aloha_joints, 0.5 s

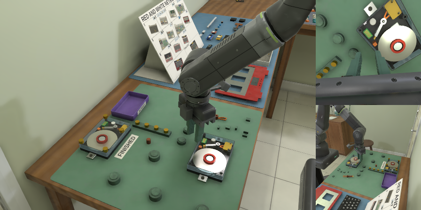R joints -6 34 100 0 46 -49, 488 -19 62, -1 0 -100, -82 57 0, 28. Torso joints 409. Base. Camera 320 574 616, 35 -73 -59, -91 -42 -2
[-0.107, 0.593, 1.741, 0.002, 0.811, -0.859, 0.26, 0.409, 0.000, 0.000, 0.000]

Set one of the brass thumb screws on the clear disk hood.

[-0.038, 0.782, 1.439, 0.001, 0.921, -0.078, 0.23, 0.409, 0.000, 0.000, 0.000]
